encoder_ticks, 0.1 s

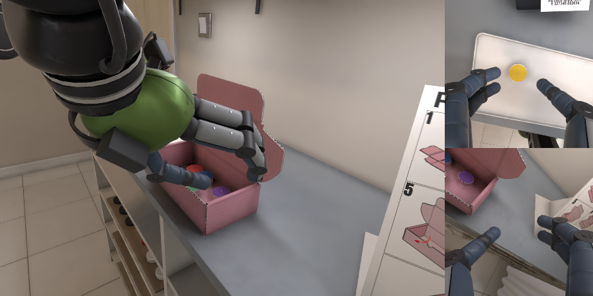R joints 5 -24 137 26 -96 37, 427 -199 173, 75 -5 -66, 44 -71 55, 50, tips 0 -34 145, 12 33 147, -12 33 146. L joints 31 23 77 42 -102 72, 590 427 90, 21 3 -98, 16 -99 0, 49, tips 0 33 145, 12 -32 147, -12 -32 146. Torso joints 747. Base. Camera 277 -385 313, 56 71 -42, 80 -60 5
2100,1772,3610,2343,958,2472,50,0,-34,145,12,33,147,-12,33,146,2398,2308,2923,2529,886,2872,49,0,33,145,12,-32,147,-12,-32,146,747,0,0,2048

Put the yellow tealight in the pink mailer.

2100,1772,3610,2343,958,2472,50,0,-34,145,12,33,147,-12,33,146,2397,2307,2910,2527,897,2863,51,0,36,145,12,-35,147,-12,-35,146,747,0,0,2048
